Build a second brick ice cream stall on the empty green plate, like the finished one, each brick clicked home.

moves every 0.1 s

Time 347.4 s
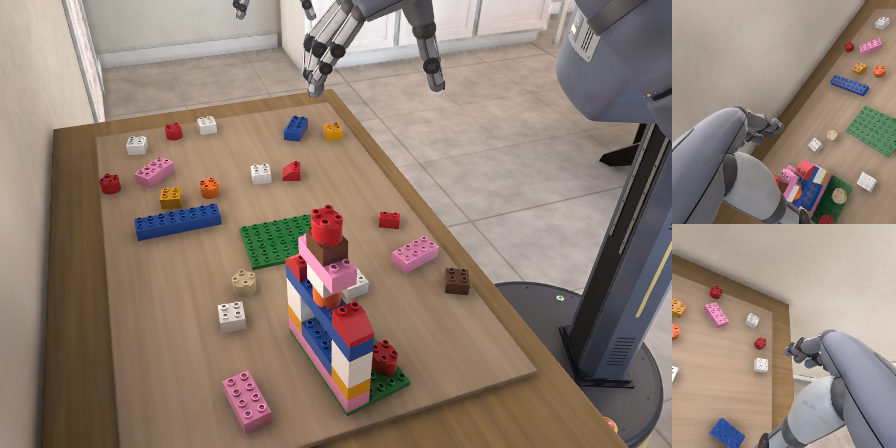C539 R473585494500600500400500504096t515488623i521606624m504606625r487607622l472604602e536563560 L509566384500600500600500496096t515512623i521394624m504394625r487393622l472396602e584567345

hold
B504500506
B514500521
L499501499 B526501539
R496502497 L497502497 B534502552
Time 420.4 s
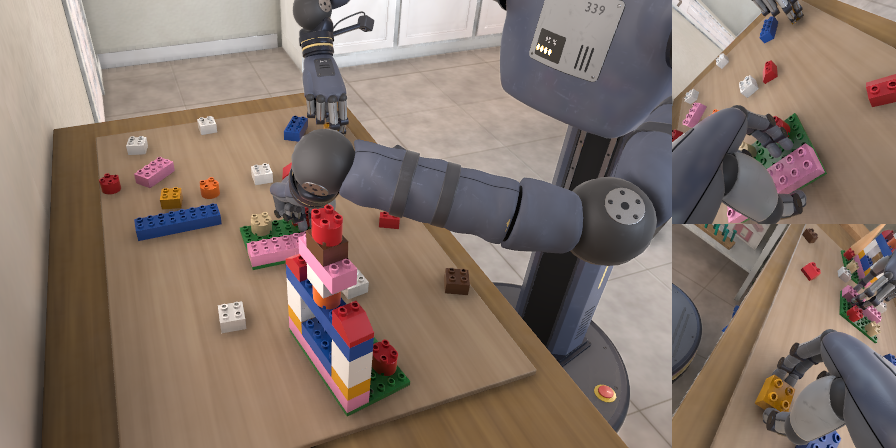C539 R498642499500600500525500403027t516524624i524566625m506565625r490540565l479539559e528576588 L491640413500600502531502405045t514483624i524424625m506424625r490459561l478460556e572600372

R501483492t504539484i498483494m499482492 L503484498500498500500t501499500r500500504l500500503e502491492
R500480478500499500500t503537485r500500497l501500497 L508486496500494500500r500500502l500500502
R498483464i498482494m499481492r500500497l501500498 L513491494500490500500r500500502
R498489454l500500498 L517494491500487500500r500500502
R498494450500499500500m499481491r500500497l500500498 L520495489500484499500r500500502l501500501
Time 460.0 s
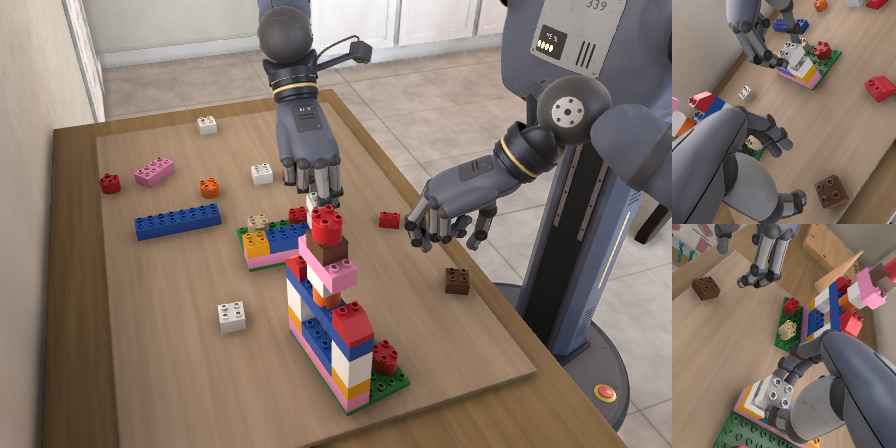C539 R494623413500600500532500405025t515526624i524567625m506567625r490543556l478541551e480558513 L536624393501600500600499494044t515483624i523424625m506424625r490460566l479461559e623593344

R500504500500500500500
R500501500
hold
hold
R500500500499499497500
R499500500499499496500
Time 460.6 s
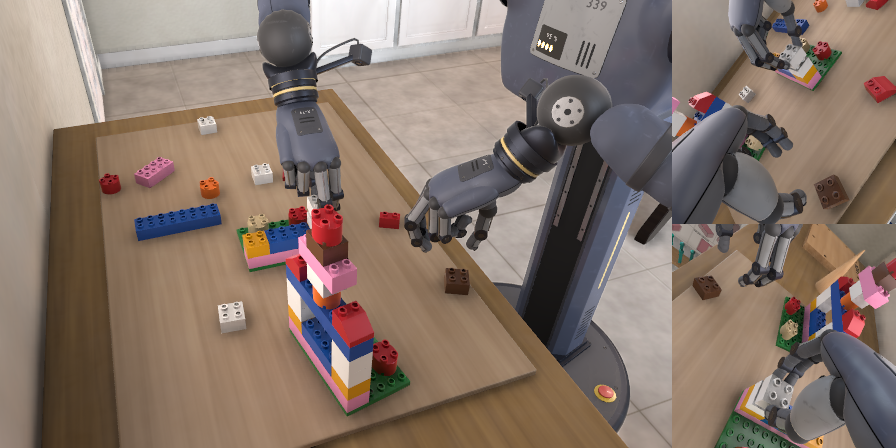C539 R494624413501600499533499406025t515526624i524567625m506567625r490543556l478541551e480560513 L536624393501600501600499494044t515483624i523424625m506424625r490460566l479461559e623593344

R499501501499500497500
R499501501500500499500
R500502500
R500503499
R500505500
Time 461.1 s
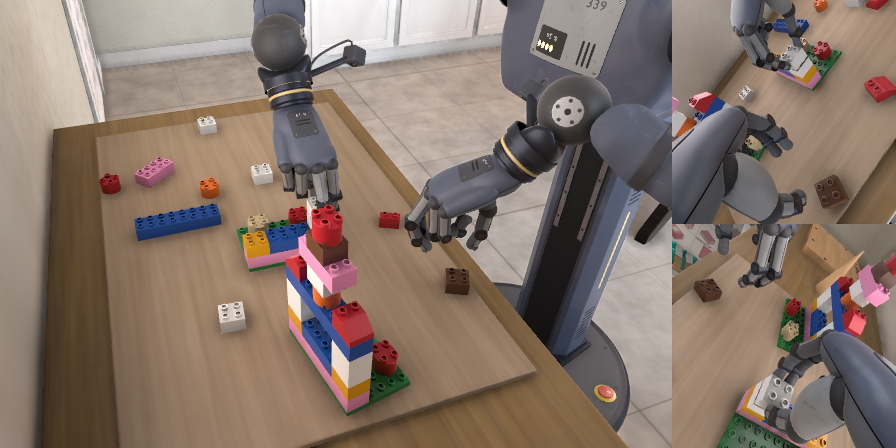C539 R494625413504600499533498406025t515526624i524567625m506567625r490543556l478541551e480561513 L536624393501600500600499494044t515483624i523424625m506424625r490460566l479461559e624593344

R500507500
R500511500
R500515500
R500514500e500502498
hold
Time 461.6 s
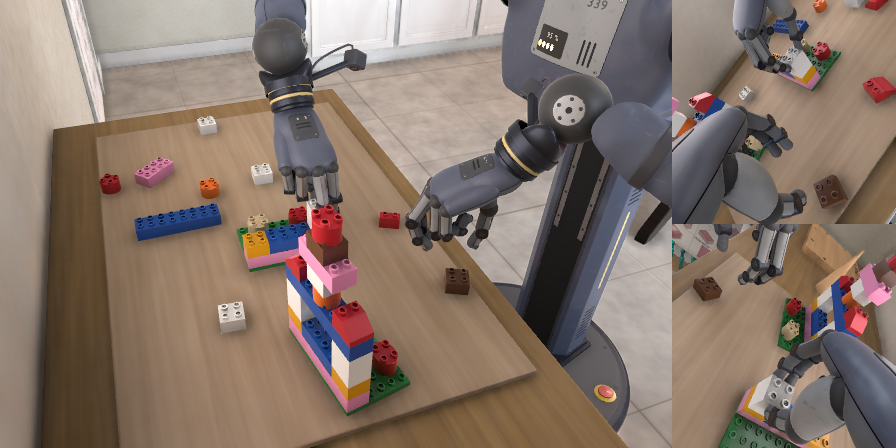C539 R494626413503600498533497406025t515526624i523566625m506566625r490543556l478541551e480562513 L536624393500600500600500494044t515483624i523424625m506424625r490460566l479461559e623593344

R500509501 L498501499500500500500
R499506501
hold
R500506501
hold
hold
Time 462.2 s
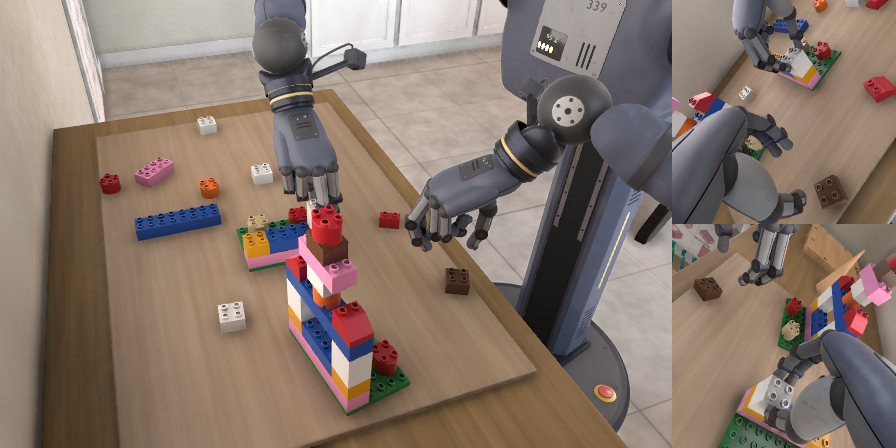C539 R494626413504600498533497406025t515526624i523566625m506566625r490543556l478541551e480561513 L536624393500600500600500494044t515483624i523424625m506424625r490460566l479461559e623593344

R500503500t502520495i499490498m499491497
R500500500t499500500i500499500m500499500
R500499500500500500500t500499500i500501500m500501500
Rt500498500i500503500m500503500
Rt500498500i500504500m500504500
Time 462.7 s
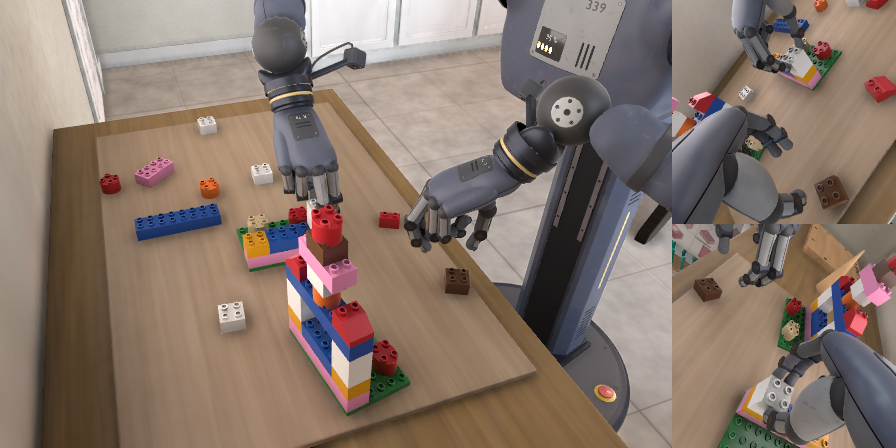C539 R494626413504600498533497406031t515522625i524569625m506569625r490543556l478541551e480561513 L536624393500600500600500494044t515483624i523424625m506424625r490460566l479461559e623593344

Rt500493500i500508500m500508500r500499502l500499501
R500498500r500496503l501497503
R500496500t500496500r500499505l501498505
R500488499r500499504
R498482498r500501505
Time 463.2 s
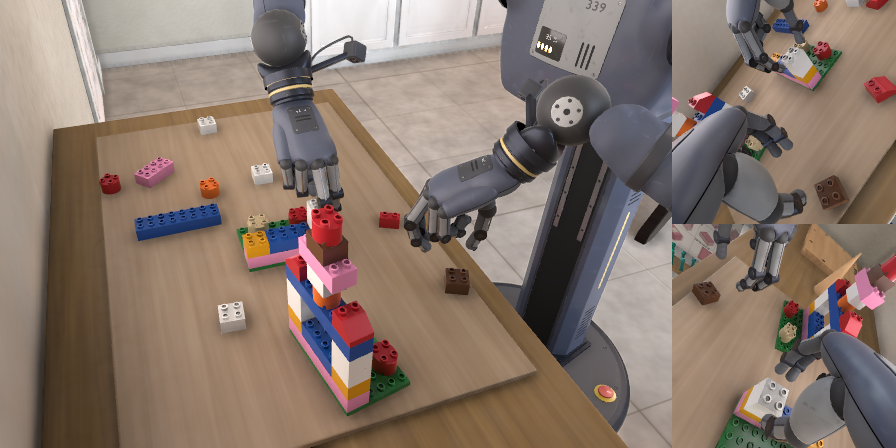C539 R494622413504600498533497406044t515517625i524576625m506576625r490541561l479539556e480560513 L536624393500600500600500494044t515483624i523424625m506424625r490460566l479461559e623593344

R493481491500501500500t500501500r500499505l500500502
R488486483
R481498474501501501500r500500502l500500502e501499474
R475510468501502501500r500500501e501506466 Le501496499
R472516465501503501500l501500502e503513462
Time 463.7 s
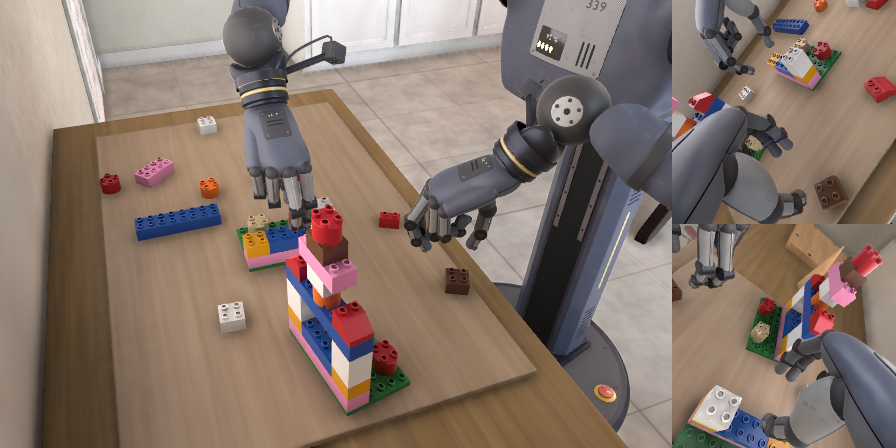C539 R484620401503600500530499405044t515517625i524576625m506576625r490540566l478539558e481560503 L536624393500600500600500494044t515483624i523424625m506424625r490460566l479461559e623592344

R472518464500503501500e505517459
R471519463500503502500e509519457
R472518463e513518453
R473518465500502501500
R476516469500502502500
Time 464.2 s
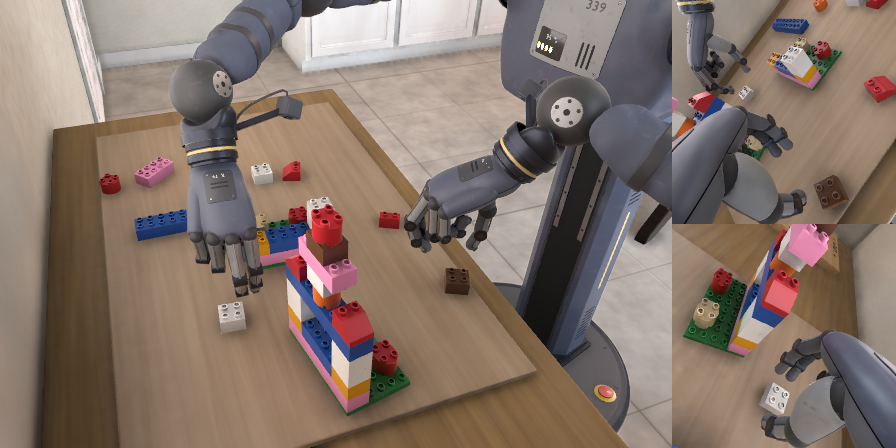C539 R471629383502600500527500404044t515517625i524576625m506576625r490540566l479539559e487570479 L536624393501600500600500494044t515483624i523424625m506424625r490460566l479461559e623592344

R485516480500502502500
R492515491
R496509497
hold
hold
hold
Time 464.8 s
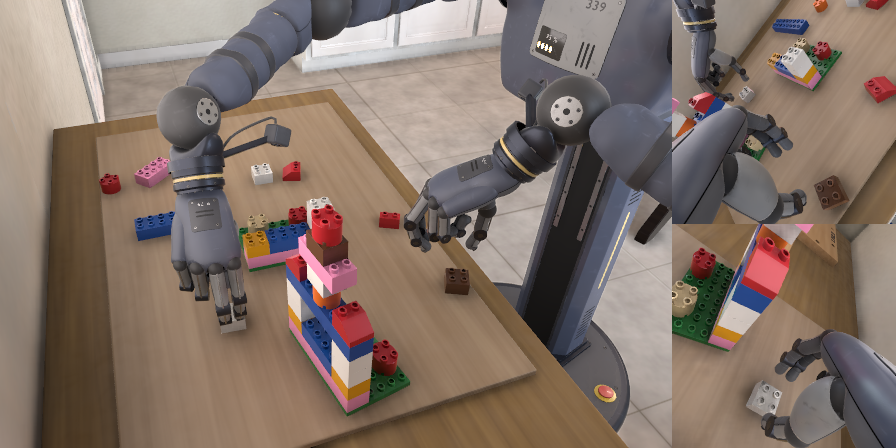C539 R466635377500600500525500403044t515517625i524576625m506576625r490540566l479539559e493575469 L536624393500600500600500494044t515483624i523424625m506424625r490460566l479461559e623592344

R500505500
R500509500
R500513500
R500513500
R500512500
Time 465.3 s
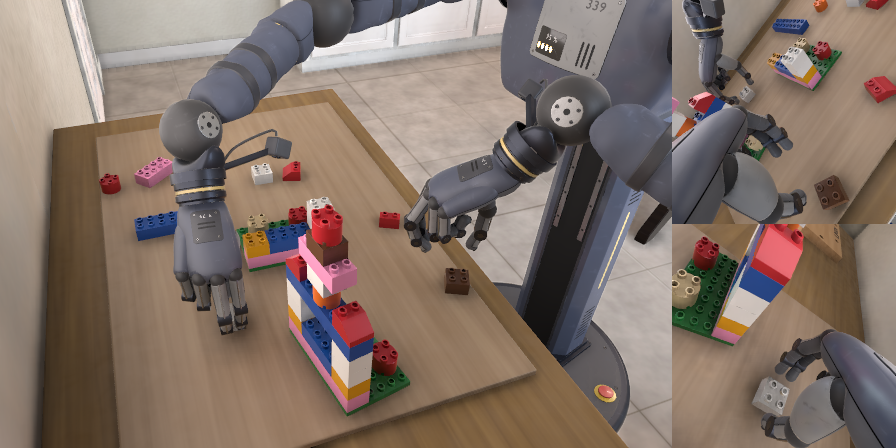C539 R466639377500600500525500403044t515517625i524576625m506576625r490540566l479539559e494578468 L536624393500600500600500494044t515483624i523424625m506424625r490460566l479461559e623592344

R500510500
R500506500
hold
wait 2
Rt500506500i500495500m500495500
hold
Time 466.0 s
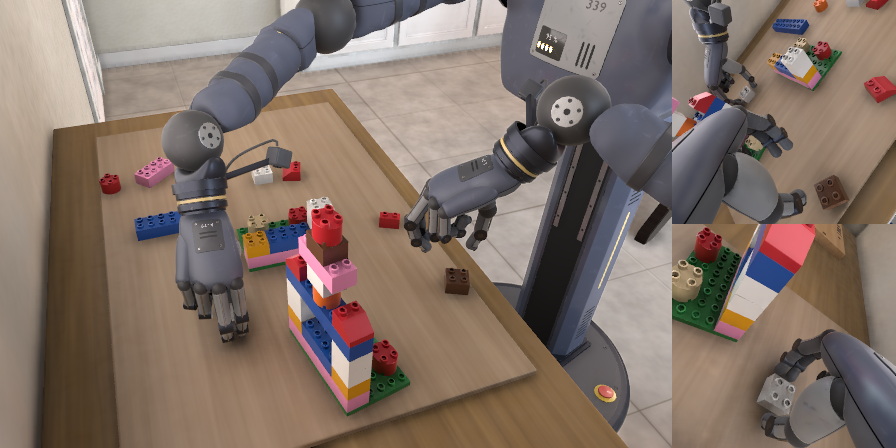C539 R466643377500600500525500403041t515519625i524575625m506575625r490540566l479539559e494580467 L536624393500600500600500494044t515483624i523424625m506424625r490460566l479461559e623592344

Rt500505500i500495500m500495500
Rt500505500i500495500m500495500
Rt500505500i500495500m500495500
Rt500505500i500495500m500495500
Rt500507498i500497499m500497499
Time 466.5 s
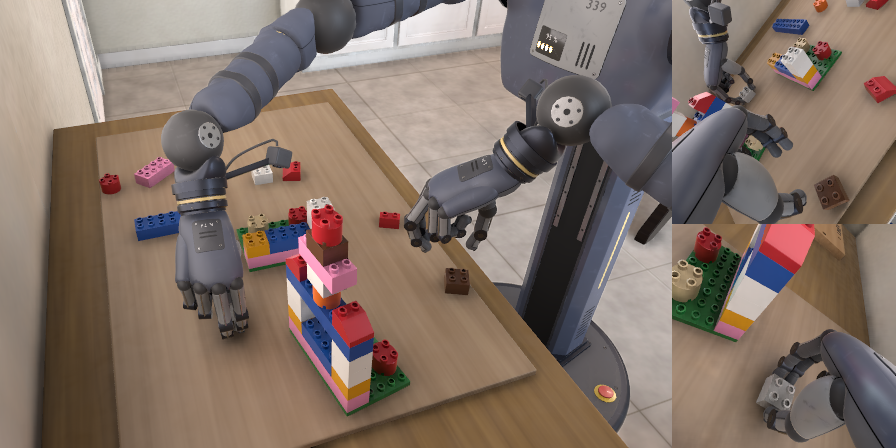C539 R466642377500600500525500403029t515524625i524568626m506568626r490540566l479539559e494580467 L536624393500600500600500494044t515483624i523424625m506424625r490460566l479461559e623592344

Rt502522493i499491497m499491496r500500498l500501498
Rt504535486i498484495m499485493r500500497l500500497
Rt504537484i497482494m499483492l501500497
R500494501i497480493m499482492r500500497l501500498
R501483502r500500497l501501498
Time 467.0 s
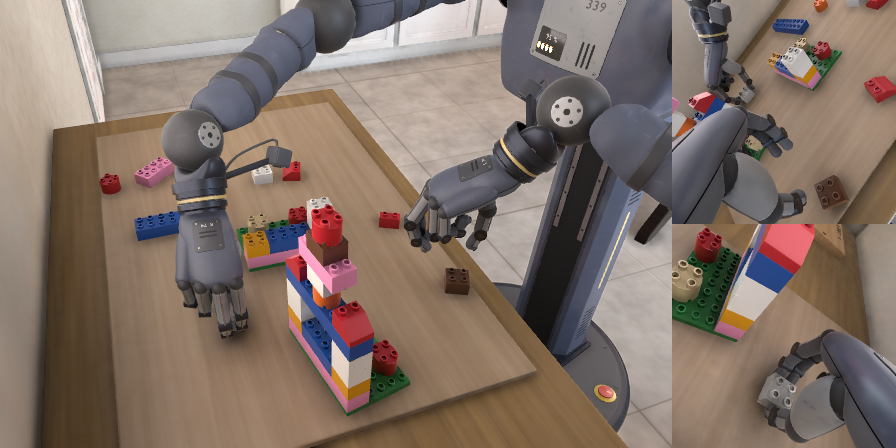C539 R466642377500600500525500403025t515527624i523568625m505568625r490540563l479539556e494579468 L536624393500600500600500494044t515483624i523424625m506424625r490460566l479461559e623592344

R501471509500499500500l500500498e488480518
R504464521500498500500r500500497l500500498e480473532
R506467535500498500500e476475548
R509478547500497499500r500501497l500501498e477481556
R509488550500496499500e483488555
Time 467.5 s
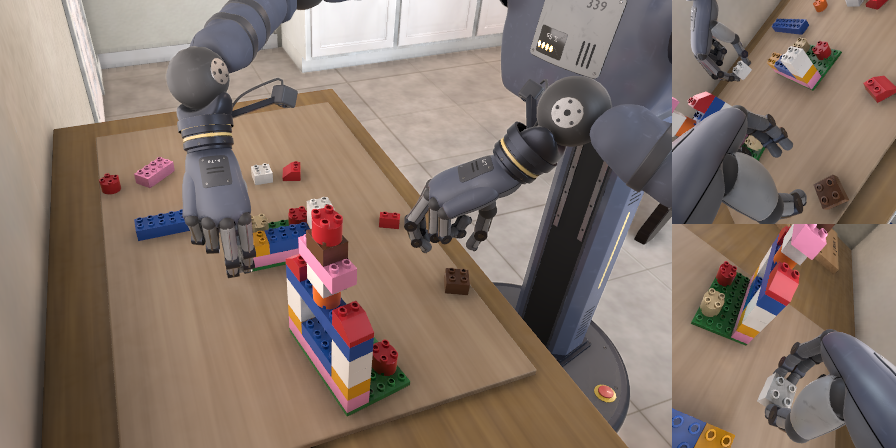C539 R469627391500600500528500404025t515528624i523568625m505567625r490540559l479540553e484568487 L536624393500600500600500494044t515483624i523424625m506424625r490460566l479461559e623592344

R509495546500496499500e489493549 L500499500
R507503534500497499500t503535485r499501498l500501499e494498534
R504510518
R501512506501499500500
R500508501r500502499l500501499
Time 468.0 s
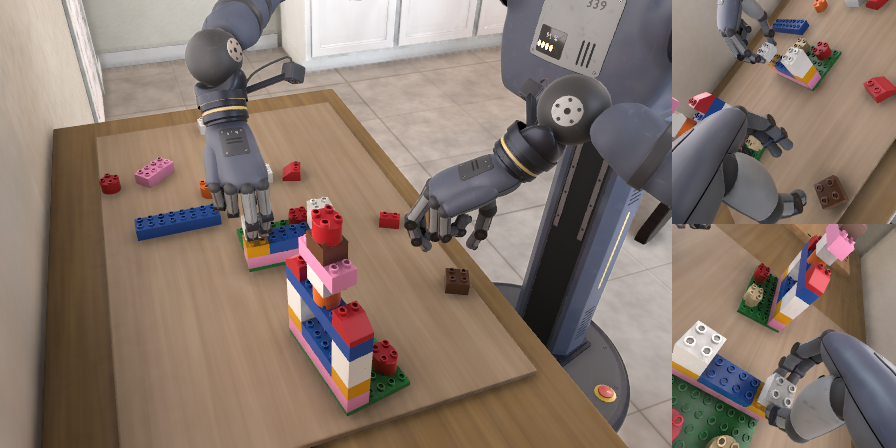C539 R471628406500600500532500405025t515527624i523568625m505568625r490542556l478541551e480567503 L536624393500600500600500494044t515483624i523424625m506424625r490460566l479461559e624592344

hold
hold
R501500501
hold
hold
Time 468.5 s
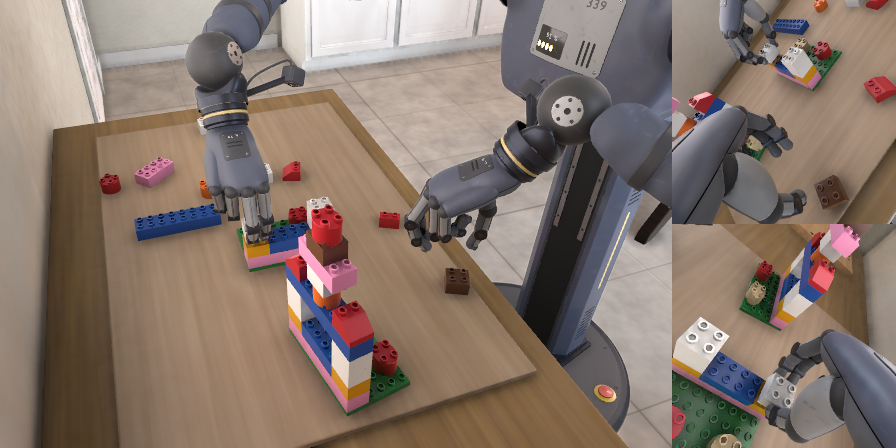C539 R471629406500600500533500405025t515527624i523568625m505568625r490543556l478542551e480567503 L536624393500600500600500494044t515483624i523424625m506424625r490460566l479461559e623592344

R499501500499498499500
R500502501499497498500
R500503501
R500502500500499499500
R500502500t502535485m501482492
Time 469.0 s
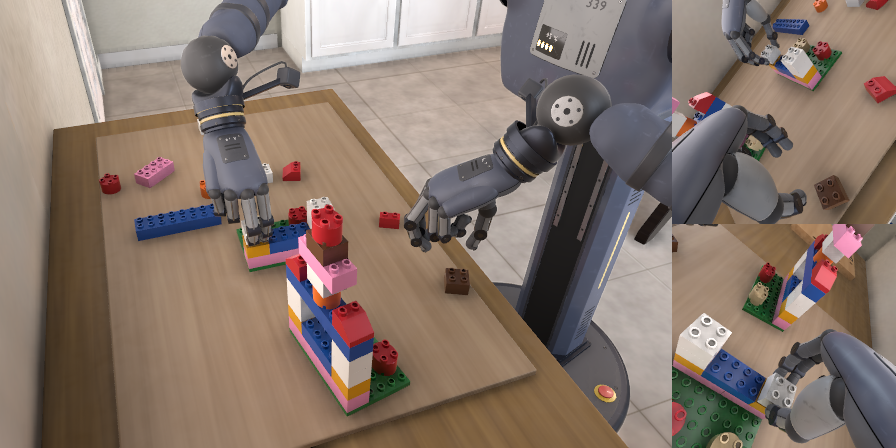C539 R471630406502600500535499406025t515527624i523568625m505568625r490543556l478542551e480569503 L536624393500600500600500494044t515483624i523424625m506424625r490460566l479461559e623592344

R500503500
R500505500
R500507500
R501511501
R500515501
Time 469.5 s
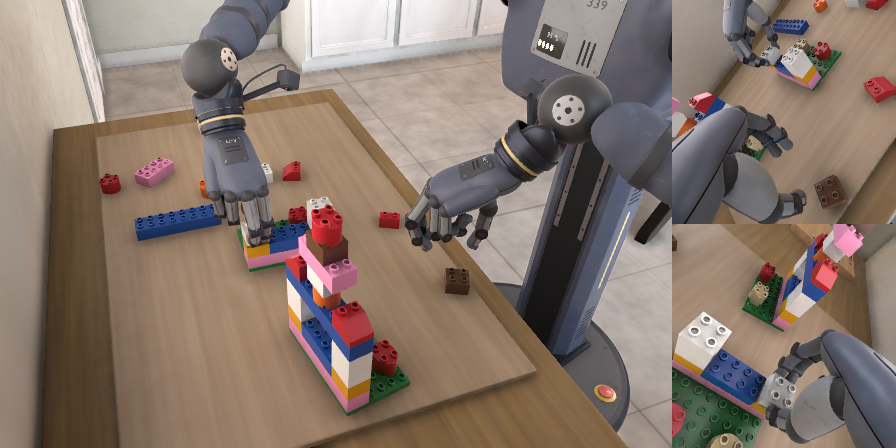C539 R471631406502600499535498406025t514527624i523567625m507567624r490543556l478542551e480570502 L536624393500600500600500494044t515483624i523424625m506424625r490460566l479461559e623592344

R500516501
Rt505537484i498481494m498483493
R500508502
R500505502
hold
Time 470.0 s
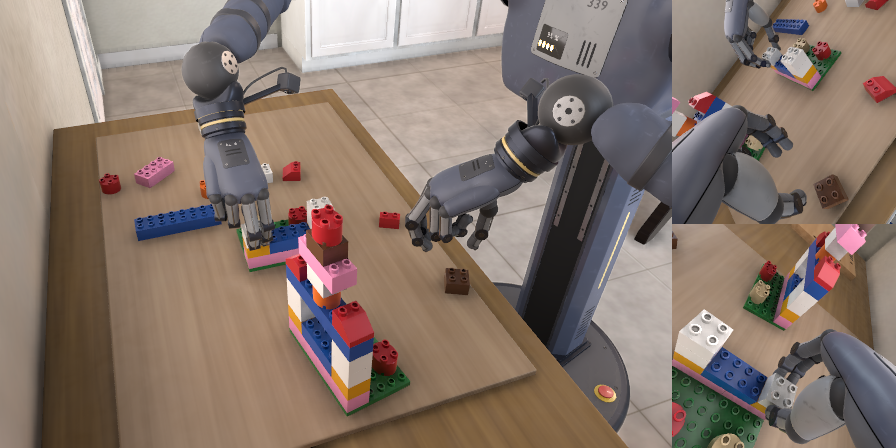C539 R471632406502600499535498406025t515527624i523567625m505567624r490543556l478542551e480571502 L536624393500600500600500494044t515483624i523424625m506424625r490460566l479461559e623592344

hold
hold
R500503501t502519494i499490497m500491497
R500500500t500499500i500499500m500499500
R500500500500500500500t500498500i500501500m500501500
R500499500t500498500i500503500m500503500
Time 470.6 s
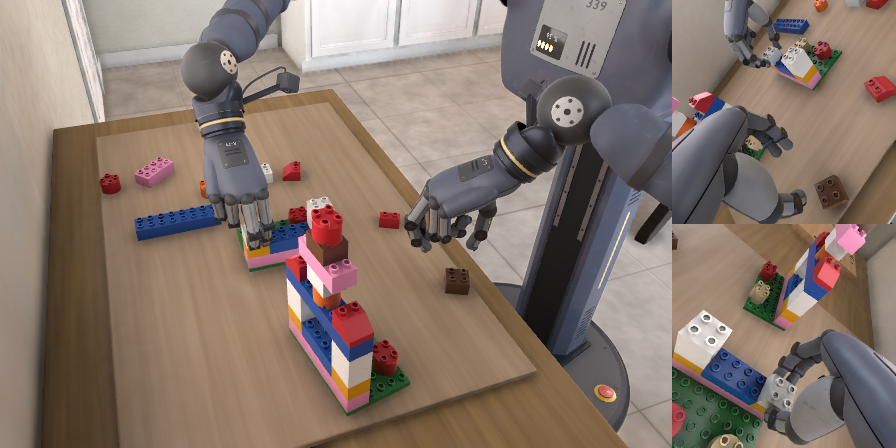C539 R471632406502600499535498407030t515524624i523569625m505568625r490543556l478542551e480570502 L536624393500600500600500494044t515483624i523424625m506424625r490460566l479461559e623592344

Rt500498500i500504500m500504500
Rt500492500i500508500m500508500r500499502l500499501
R500498500i500506500r500496504l501497503
R500495500t500495500i500503500m501503500r500499505l500499504
R500487502t500499500r500499503l500499503
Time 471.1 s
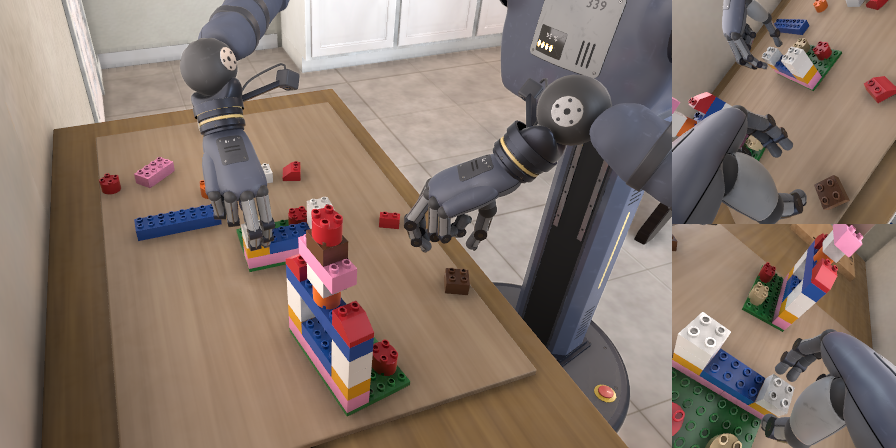C539 R471631406502600499535498406044t515517624i523576625m506576625r490540559l478540553e480570503 L536624393500600500600500494044t515483624i523424625m506424625r490460566l479461559e623592344

R500479506r500501505l501499506e499486507 Le500500500
R499478517500501500500
R498483529500502500500
R497495543500503500500r500500502
R497505552501504501500e503497549
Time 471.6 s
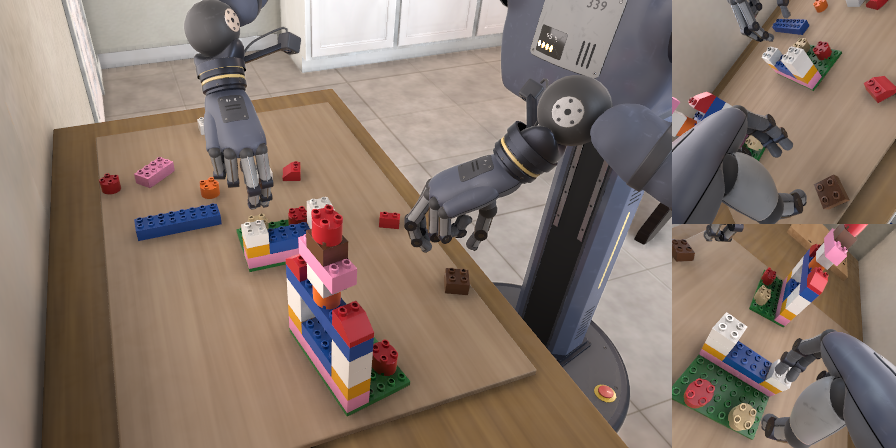C539 R470623421502600499532499405044t515517624i523576625m506576625r490541565l479539559e480565516 L536624393500600500600500494044t515483624i523424625m506424625r490460566l479461559e623592344

R497510555501504500500r500499501e507500553
R496509555500504500500r500499501e510503551
R496510555500504500500e514503551
R497510554501504500500
R497511550501503501500
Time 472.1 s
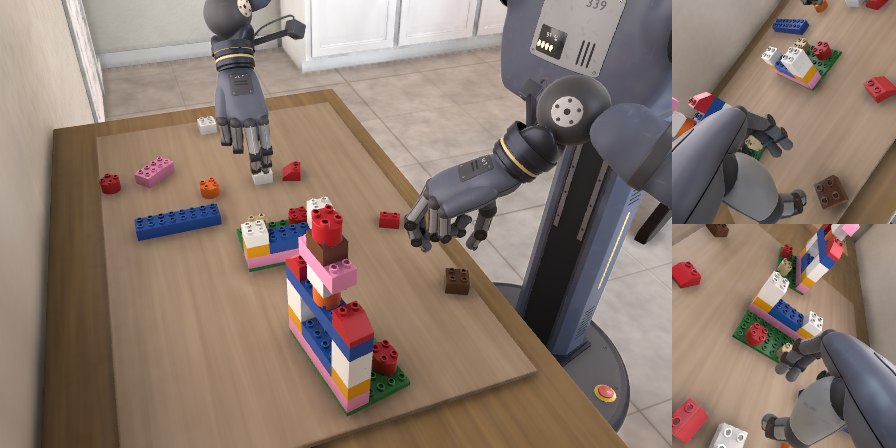C539 R468627447501600499525499403044t515517624i523576625m506576625r490540566l479539559e486566543 L536624393500600500600500494044t515483624i523424625m506424625r490460566l479461559e624592344

R497513544501503501500
R498515529
R499517514
R500512504
hold
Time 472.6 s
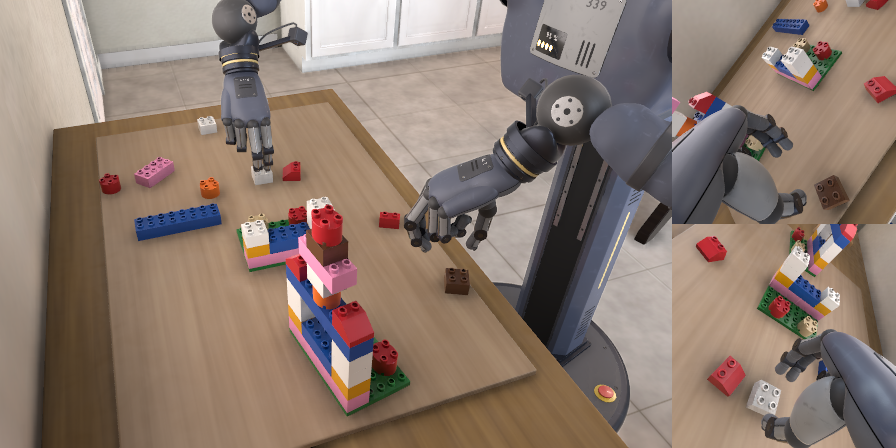C539 R467635461500600500523500403044t515517624i523576625m506576625r490540566l479539559e491569554 L536624393500600500600500494044t515483624i523424625m506424625r490460566l479461559e624592344

hold
hold
hold
R500501500500498500500
R500502500500496500500
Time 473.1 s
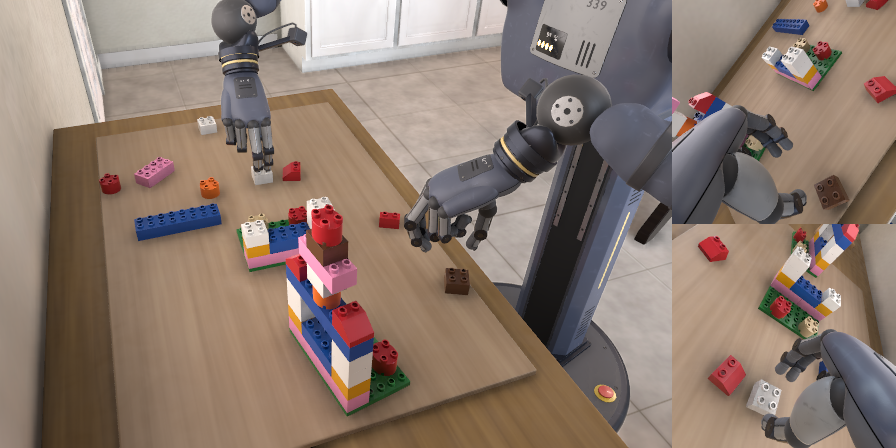C539 R467635461500600500525500403044t515517624i523576625m506576625r490540566l479539559e490569553 L536624393500600500600500494044t515483624i523424625m506424625r490460566l479461559e623592344

R500504500500495500500
R501506500500495500500
R501510500500496500500
R500513500
R500513500500499500500
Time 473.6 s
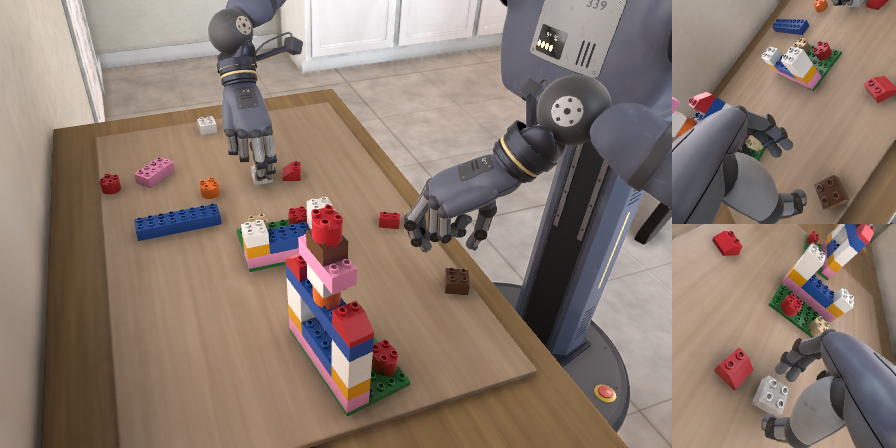C539 R467639461500600500531500405044t515517624i523576625m506576625r490540566l479539559e489570552 L536624393500600500600500494044t515483624i523424625m506424625r490460566l479461559e623592344

R501511500
R500506500
hold
R500500500
hold
Rt500504500i500496500m500497500
Rt500505500m500496500
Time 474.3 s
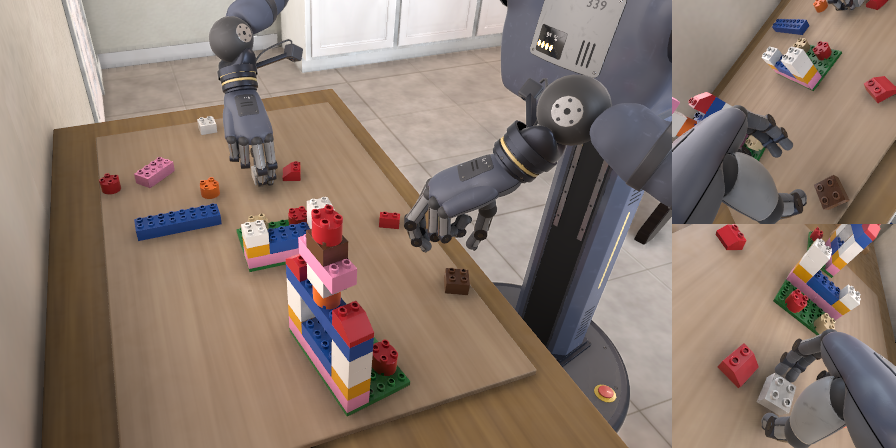C539 R467643461500600500531500405040t515519624i523574625m506574625r490540566l479539559e489572551 L536624393500600500600500494044t515483624i523424625m506424625r490460566l479461559e623592344

Rt500505500i500496500m500496501
Rt500504500i500496500m500496501
Rt500504500i500496500m500496500
Rt500504500i500496500m500495500
Rt500504500i500496500m500495500
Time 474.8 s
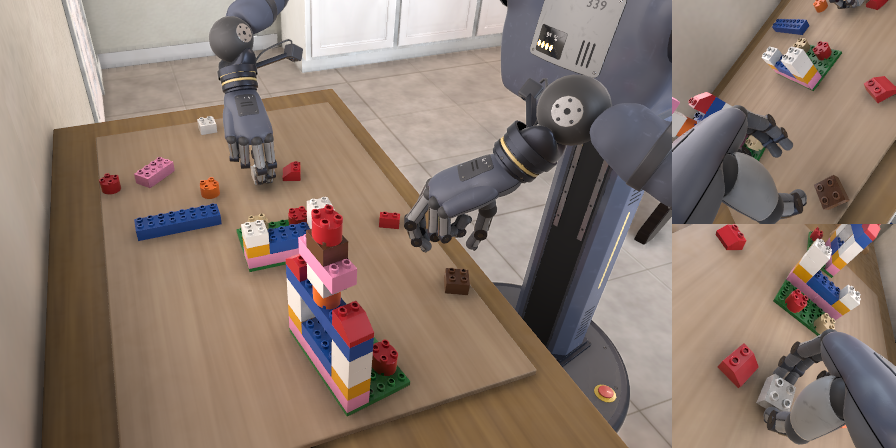C539 R467643461500600500531500405029t515524625i523568625m506568626r490540566l479539559e489572551 L536624393500600500600500494044t515483624i523424625m506424625r490460566l479461559e623592344

Rt500501500i501500500m500499500
Rt501514496i499494498m500494497r500500498l500500499
Rt503529490i498488496m499488494r500500497l500500498
R500498500t504537485i498482494m499483492r500500497l501500497e499495499
R500489497r500500497
R501478492i498481494m499482492r500500497l501501497
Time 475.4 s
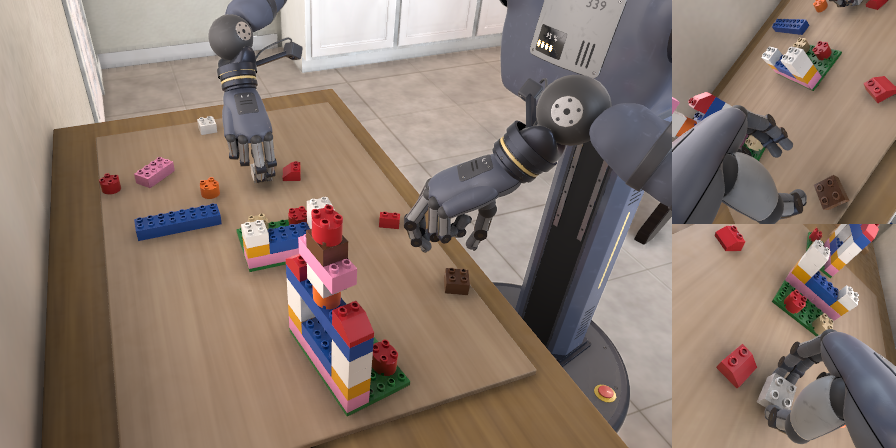C539 R467641461500600500531500405025t515527624i524567625m506567625r490540563l479539557e489570551 L536624393500600500600500494044t515483624i523424625m506424625r490460566l479461559e623592344

R502472478r500500497
R503471464r500500497l500500498
R503476453m500482493r500500497l500500498
R503482448e484491456
R503485445500499500500e486490453
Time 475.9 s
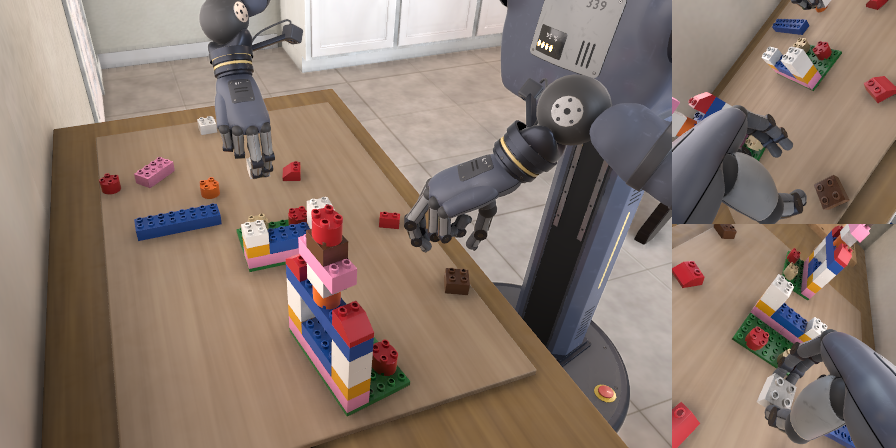C539 R468628444500600500531500405025t515527624i523567625m506567625r490540559l479540553e483566536 L536624393500600500600500494044t515483624i523424625m506424625r490460566l479461559e623592344

R503487446i498482494r500501498l500501499
R504488446
R504488447
R503491452r499501499l500501499e498497454
R503496461e500498461
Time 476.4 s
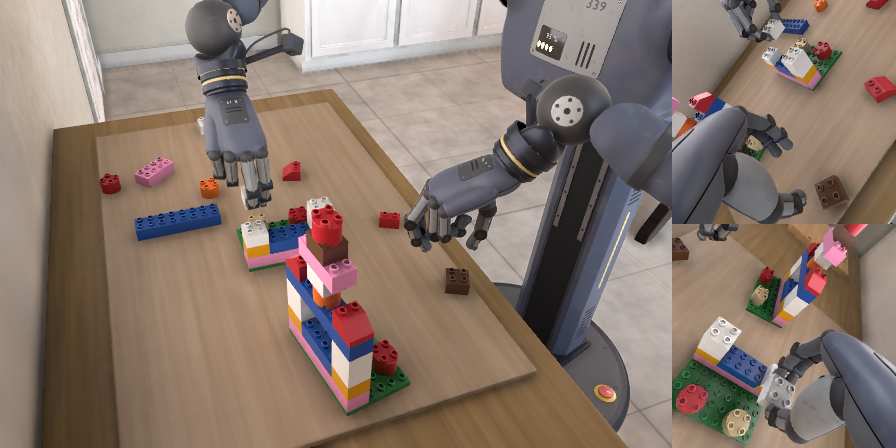C539 R471621413500600501532501405025t515527624i524567625m506567625r490541557l478541552e480563510 L536624393500600500600500494044t515483624i523424625m506424625r490460566l479461559e623592344

R502504476499500500500e501502476
R501510490r500502499
R499509498
hold
R500501501
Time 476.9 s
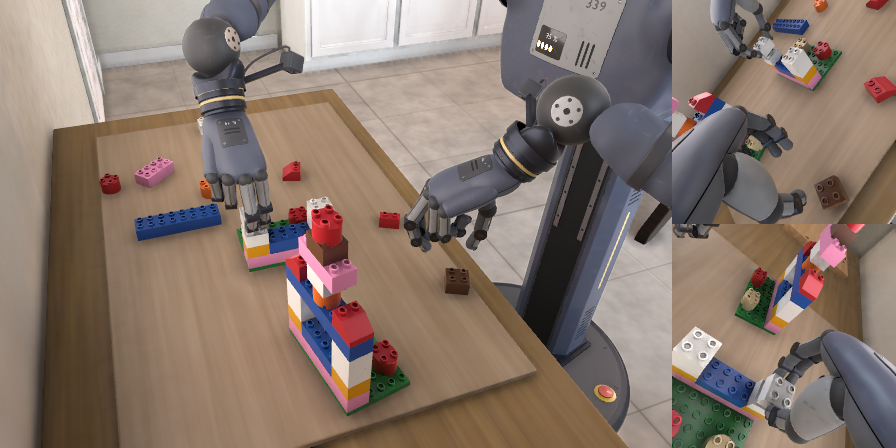C539 R471624406500600500532500405025t515527624i524567625m506567625r490543556l478541551e480565503 L536624393500600500600500494044t515483624i523424625m506424625r490460566l479461559e623592344

hold
hold
R500500500
hold
R500501500500499500500
R500503500500499499500
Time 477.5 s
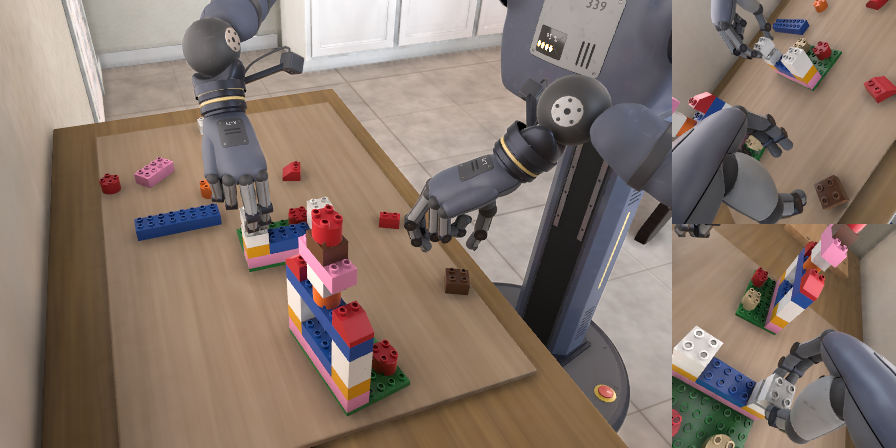C539 R471625406500600500533500406025t515527624i524567625m506567625r490543556l478541551e480565503 L536624393500600500600500494044t515483624i523424625m506424625r490460566l479461559e623592344

R500504500500499499500
R500505500
R500506500
R500507500
R500511500
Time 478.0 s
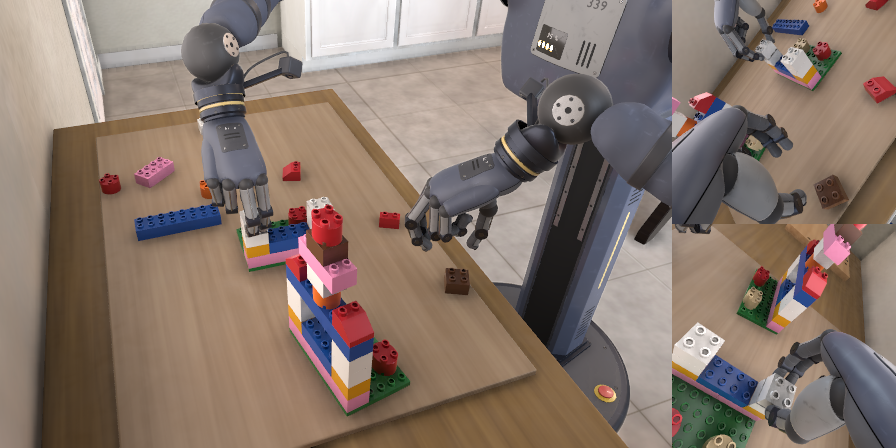C539 R471626406501600499533499406025t515527624i524567625m507567625r490543556l478541551e480567503 L536624393500600500600500494044t515483624i523424625m506424625r490460566l479461559e623592344

R500515500
R500515500
hold
R500510500
R500506500
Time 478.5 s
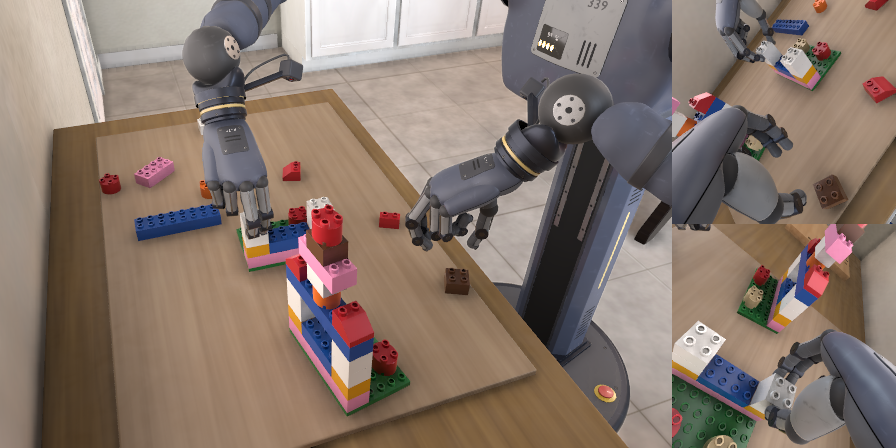C539 R471627406501600499533499406025t515526624i524566625m507566625r490543556l478541551e480567503 L536624393500600500600500494044t515483624i523424625m506424625r490460566l479461559e623592344

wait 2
R500506501
hold
Rt503528490i498487496m499487495
R500503500t501510498i499496499m500495499
R500500500500500500500t500499500i500501500m500501500
R500500500t500498500i500502500m500502500
